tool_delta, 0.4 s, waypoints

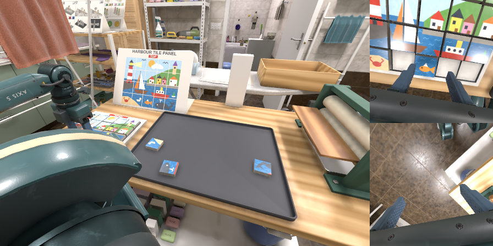R 486 98 -110, 0 100 0, -66 0 75, 110. L -360 341 433, -1 100 0, 93 1 -35, 62. Base. Head 49 34. Camera 1196, 0 56 83, 100 0 0

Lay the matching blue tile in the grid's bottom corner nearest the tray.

R500500500 L519599488500500560500
